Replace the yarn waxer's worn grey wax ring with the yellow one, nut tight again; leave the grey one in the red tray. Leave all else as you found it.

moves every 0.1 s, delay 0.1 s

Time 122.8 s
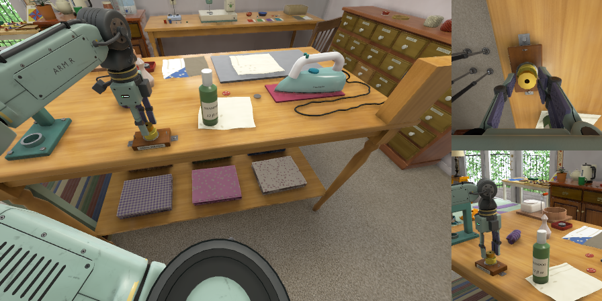C548 R438586354500600500470500595042e418540268

R500500500500443501500e499503500
R500500501500442500500
R500500500500441500500e501499501
R500500500501441500500
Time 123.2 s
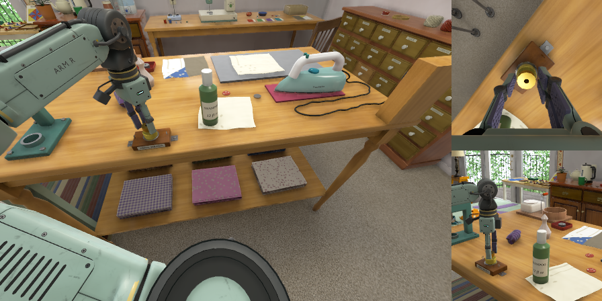C548 R438586354500600500414500552042e418540268

R500500500501443501500e499503500
R500500500500442500500
R500500500500441500500e499502501
R500500500500442500500
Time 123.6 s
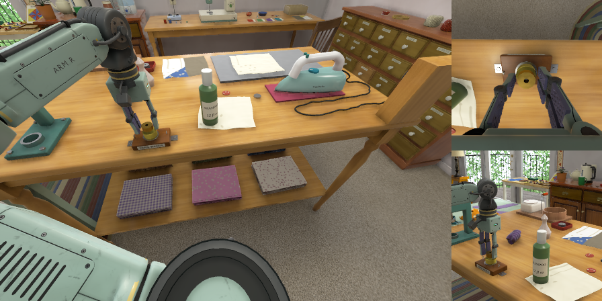C548 R438585354500600500407500462042e418540268

R501500500501441500500e499502501
R500500500501442500500
R500500500500442500500e498505501
R500500500500442500500
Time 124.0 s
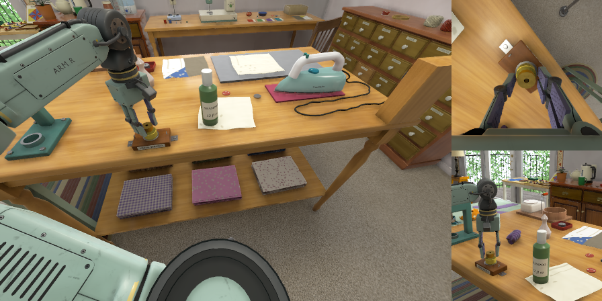C548 R438585354500600500466500406042e417540268

R500501500500441500500e500501500
R499500499500442500500e500499499
R500500500501442500500
R500500500501446501500
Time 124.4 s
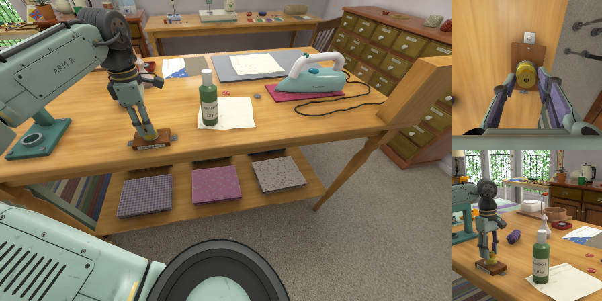C548 R438586354500600500548500413042e418539267

R500500500500466500500e502496499
R500499500500486500500
hold
R500500500
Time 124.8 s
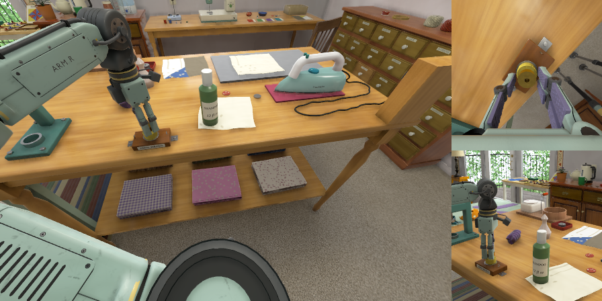C548 R438585354500600500573500431042e418538267

R500500500500501500460
R500501500500502500460
R500500500500507499460
R500500500499526499500
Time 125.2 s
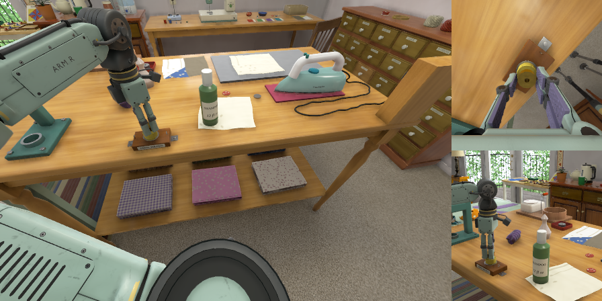C548 R438586354500600500569500428033e418539267

R500500500499545500500
R500500500500555500500e494516505
R500500500500557500500
R500500499500559500500e495517505
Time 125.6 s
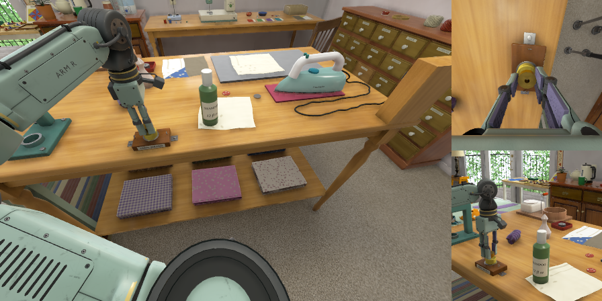C548 R438586354500600500505500400031e416546269

R500500499499559500500
R500500499499559500500e499506503
R499500499499559500500e501497500
R499500499499558500500
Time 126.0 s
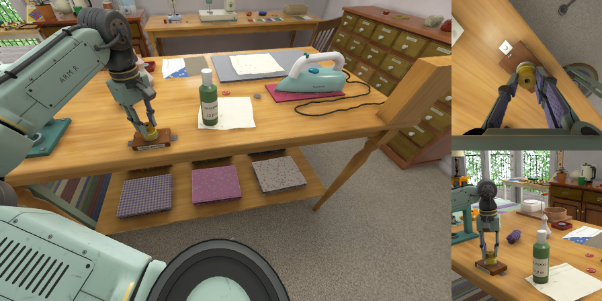C548 R438586354500600500429500429031e415549270

R499500499499559500500e500499500
R499500499499559500500e501497500
R499500499500557500500e501495498
R499500500499558500500e501498499
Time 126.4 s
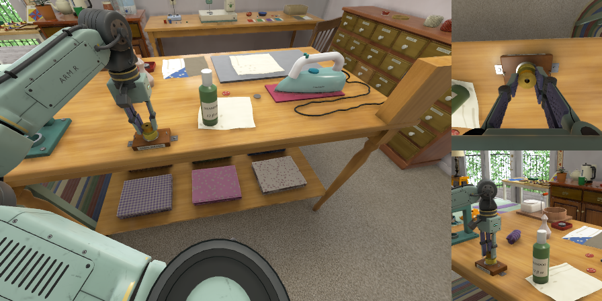C548 R438586354500600500400500505031e415549270

R499500500499559500500e500502502
R499500500500557500500e500499500
R499500500500557500500e500499500
R499500500500559500500e500501501
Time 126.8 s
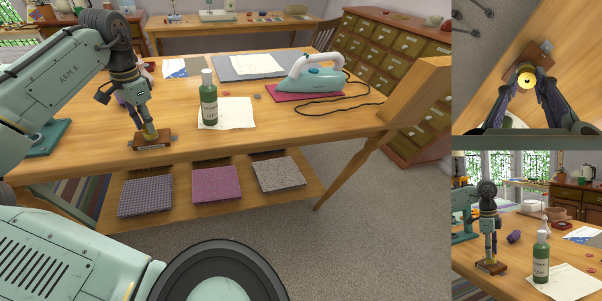C548 R438586354500600500437500578031e415549271

R499500500500558500500e500500499
R499500500499557499500e500501501
R499500500499559500500e501496500
R499500500499559500500e500500500
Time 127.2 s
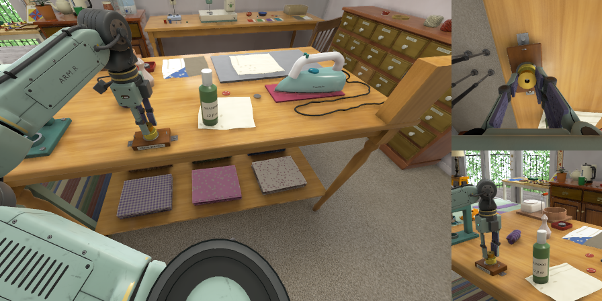C548 R438586354500600500515500599031e415549270

R500500500500559500500e500502501
R500500500500557500500e501498500
R500500500499557500500e500500501
R500500500499557500500e498508503
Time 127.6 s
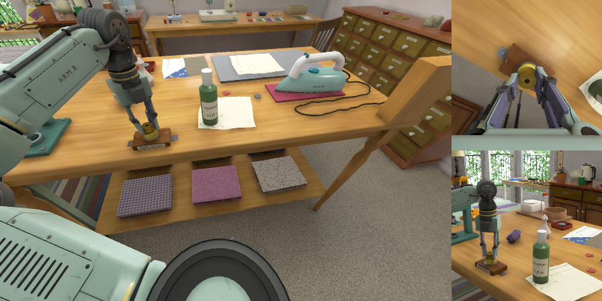C548 R438586354500600500584500555031e415549270

R500500500499554500500e500501501
R500500500500534500500e502493498
R500500500500515500500
hold
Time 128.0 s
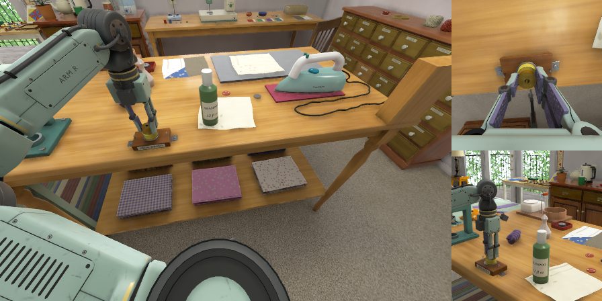C548 R438586354500600500600500506031e415549271

hold
R500499499500498500512
R500499499500493500500
R500499500500474500500e502491497
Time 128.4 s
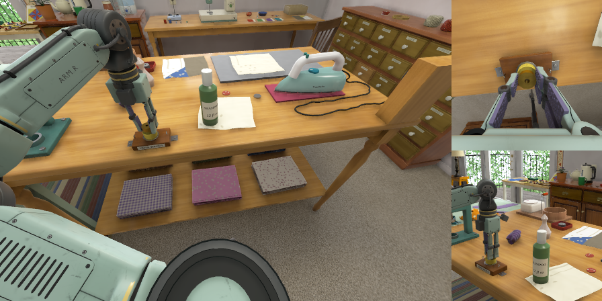C548 R438586354500600500600500509037e415549270

R500499500500454501500
R500500500500444501500e505483495
R500501500500442500500e506482494
R500500500500443500500
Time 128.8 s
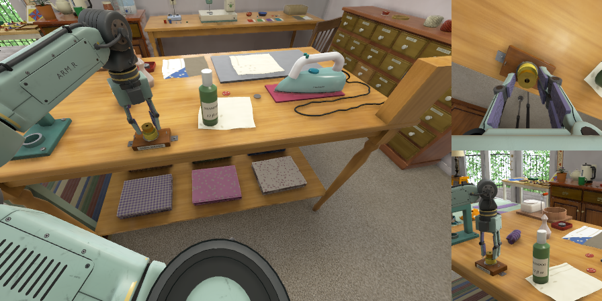C548 R438586354500600500575500566043e416545269

R500499500500442500500e502494498
R500500500500442500500
R500500500500442500500e499502500
R500500500500442501500
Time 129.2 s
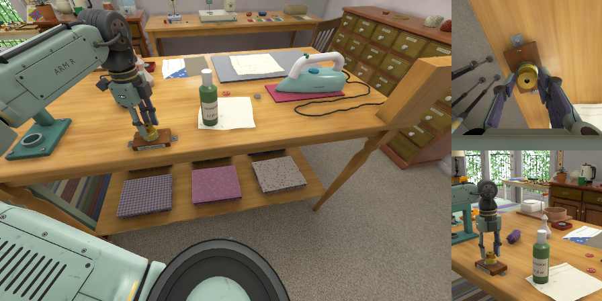C548 R438586354500600499492501600043e417541268

R500500500500442501500e500500500
R500500500500443500500
R500500500501441500500e499503500
R500500500500441500500
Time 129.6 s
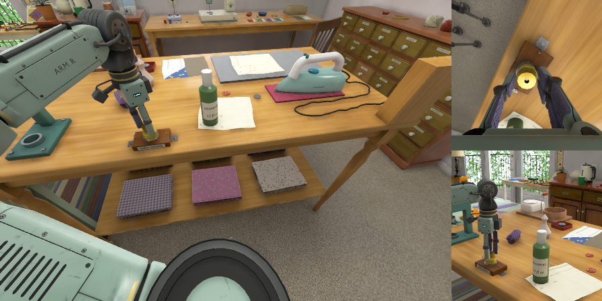C548 R438586354500600500421500561043e417540268

R500500500500442500500e499504501
R500499500500441501500e499502501
R500500500500442501500
R500500500500442500500e500499500
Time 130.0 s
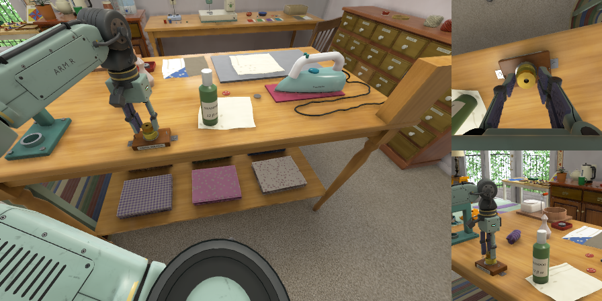C548 R438586354500600500402500481043e418540268

R500500500500442500500
R500500500500442500500e499503500
R500500500500442501500
R500501500501443500500e499502500
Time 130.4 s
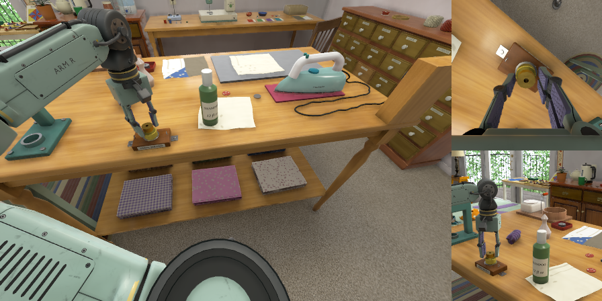C548 R438586354500600499448499414043e418540268

R500500500501443500500
R500500500500442500500e499503501
R500499500500442500500
R500500501500443500500e502496499
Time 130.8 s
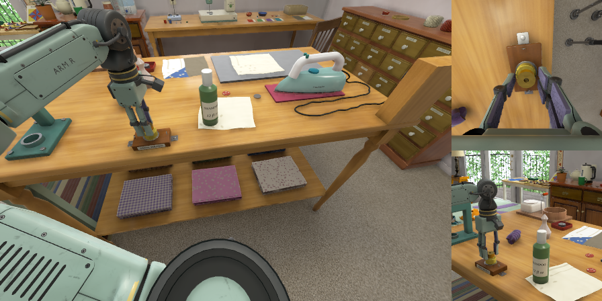C548 R438586354500600500527500404043e418540268

R500500500500445501500e500499500
R500500500500465501500
R500501500500485500500
hold
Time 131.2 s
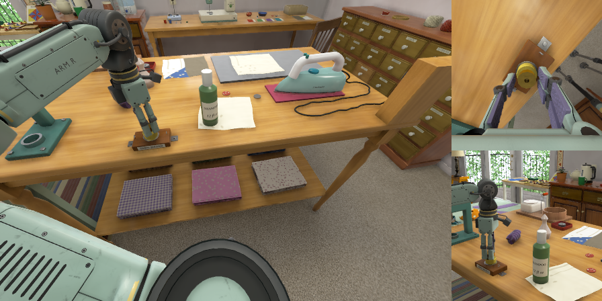C548 R438586354500600500572500431043e418540268

R500500500
R500500500500501500460
R500500500500502500460
R500500500501507500460
R500500500501526500462
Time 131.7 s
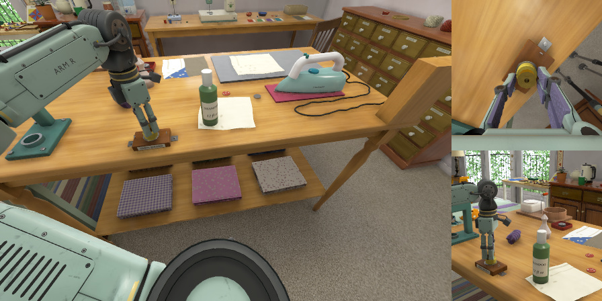C548 R438586354500600500571500430034e417540268

R500500500500545500500
R500500500499556500500e495517506
R500500500499559500500
R499500499500559500500e496515505
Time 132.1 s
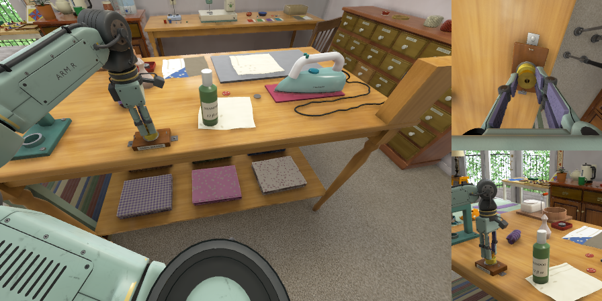C548 R438586354500600500515500401031e415547270

R499500499500558500500e497510503
R499500499500558500500e500500500
R499500499500559500500e500501501
R499500499500559501500e500500500
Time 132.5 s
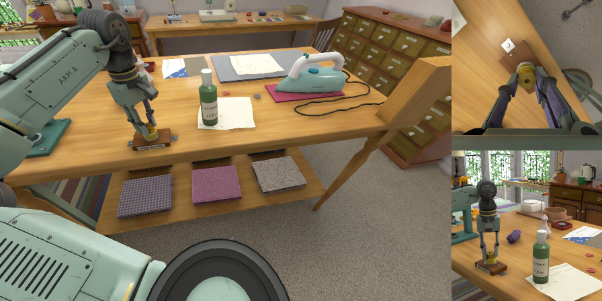C548 R438586354500600500437501423031e414550270

R499500500500558501500e500499499
R499500500500558500500e500499500
R499500500499557500500e501496499
R499500500500557501500e500501501
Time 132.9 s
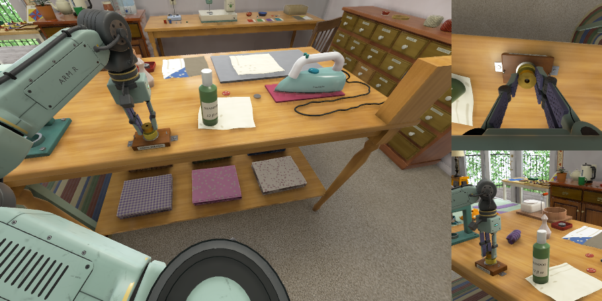C548 R438586354501600500400501496031e414549270

R499500500500558501500e501498500
R499500500500558500500e501497499
R499500500500557500500
R499500500500558501500e500499500
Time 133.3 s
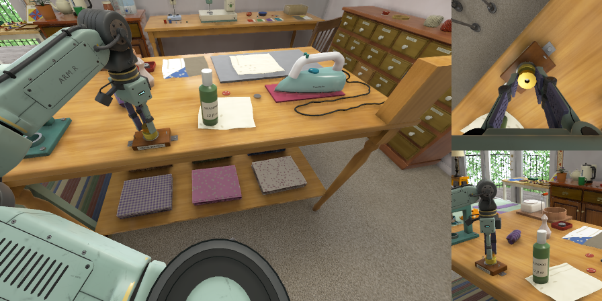C548 R438586354501600500430500571031e414550271

R499500500500558500500e501496499
R499500500500557500500e500500500
R499500500500558500500e501498501
R500500500500558500500e500501501
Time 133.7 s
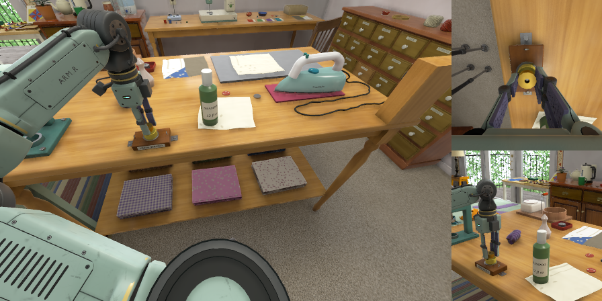C548 R438586354500600500506500600031e414550270

R500500500500558501500e500500500
R500500500500558500500e500499499
R500500500500558500500e500501502
R500500500500558500500e501497500
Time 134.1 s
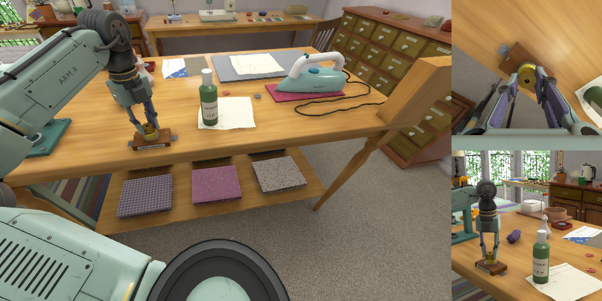C548 R438586354500600500578500563031e414550271

R500500500500554500500e501497500
R500500500500535500500
hold
R500500500500503500500
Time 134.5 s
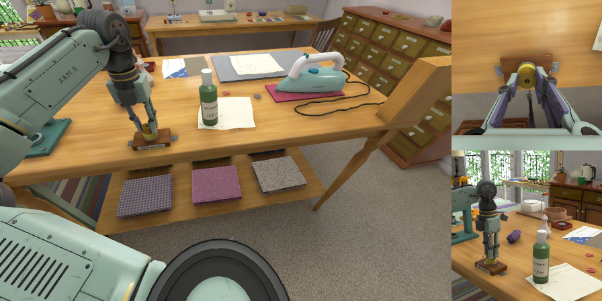C548 R438586354500600500600500506031e414550270

hold
hold
R500499500500498500512
R500499500500493500500
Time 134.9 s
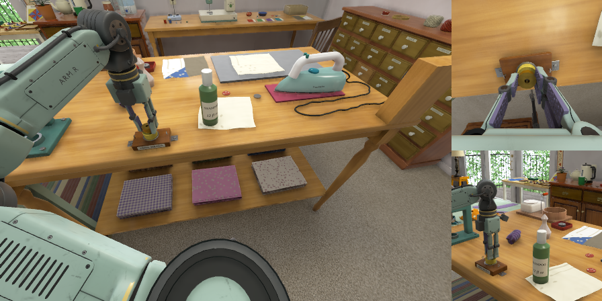C548 R438586354500600500600500505031e414550271

R500499500500474500500e502492497
R500500499500454500500
R500500499500444500500e505483494
R500500500500443500500
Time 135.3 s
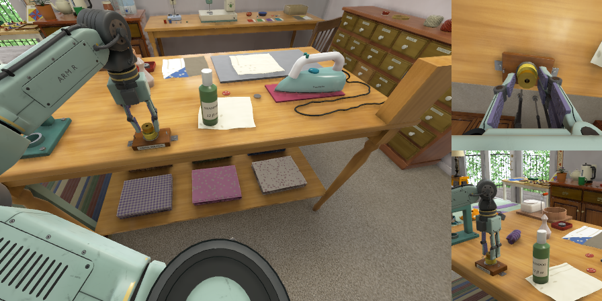C548 R438586354500600500587500549043e416546269

R500499500500442500500e506481495
R499500500500441500500
R500500500500443500500e502495498
R500500500500441500500
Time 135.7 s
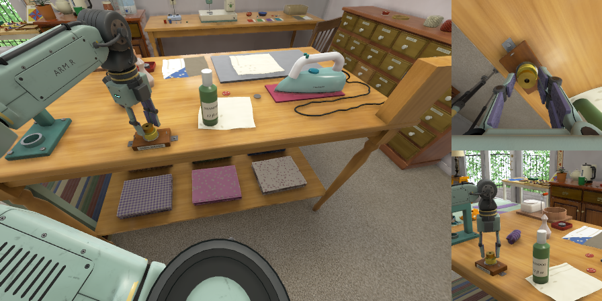C548 R438586354500600500523500597043e417540268

R500500501500441500500e499503501
R500499500500442500500
R501500500500442500500e498504501
R500500500500443500500
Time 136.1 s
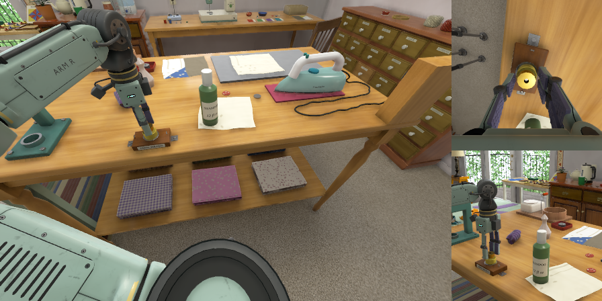C548 R438586354500600500442500582043e417540268

R500500500500443500500e499502500
R499500500500441500500
R500500500500442500500e499503501
R500500500500441500500
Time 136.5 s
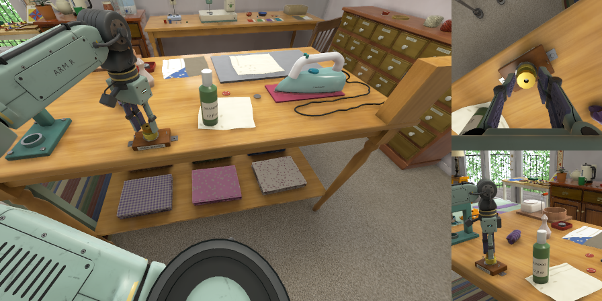C548 R438586354500600500403500523043e417541268

R501500500500442500500e500501500
R500500500500441500500e501498499
R500500500500442500500e499503501
R500500500500442500500e499501500
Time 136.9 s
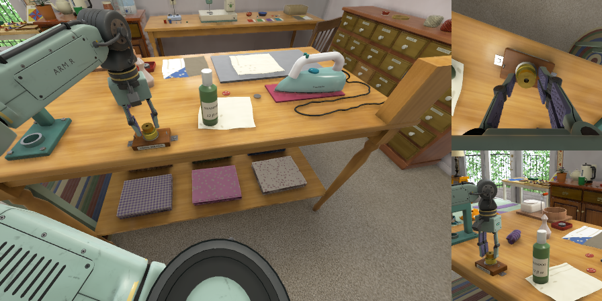C548 R438586354500600500424500435043e417540268

R500500500500442500500
R500500500500441500500e501498500
R500500500500441500500e500501500
R500500500500442500500e498505501
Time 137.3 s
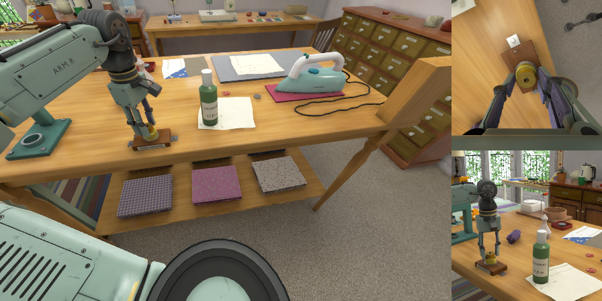C548 R438586354500600500497500400043e417540268

R500500500500442501500
R500500500500446501500
R500500500500465500500
hold
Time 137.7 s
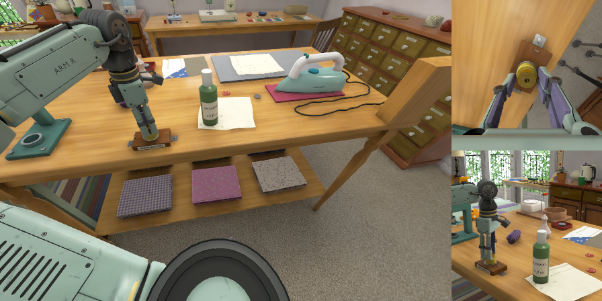C548 R438586354500600500568500427043e418538267

hold
hold
R500500500501502500460
R501500500501507501460
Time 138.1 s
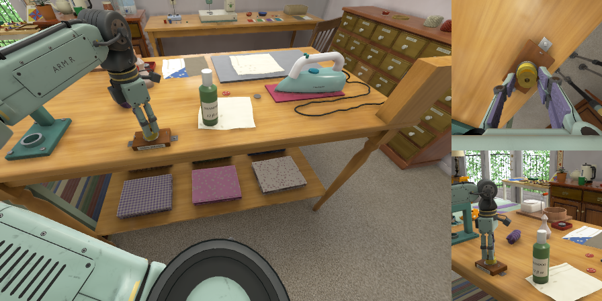C548 R438586354500600500572500431043e418538267

R501500500500525501460e498505501
R500500500500545500500
R499500500499556500500e494517505
R500501500499558500500
